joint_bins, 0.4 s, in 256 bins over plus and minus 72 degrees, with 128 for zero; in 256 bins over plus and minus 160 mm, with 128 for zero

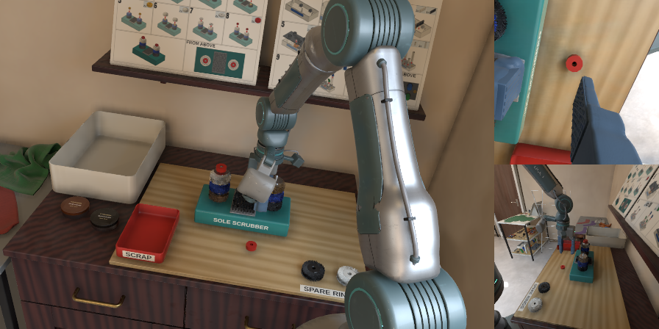R joints -19 33 109 3 41 -67, 507 171 154, -6 1 -100, -99 11 6, 49. Torso joints 330. Camera -409 270 855, 84 -5 -54, 1 -99 11

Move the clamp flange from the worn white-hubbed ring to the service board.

136 133 104 127 149 121 138 128
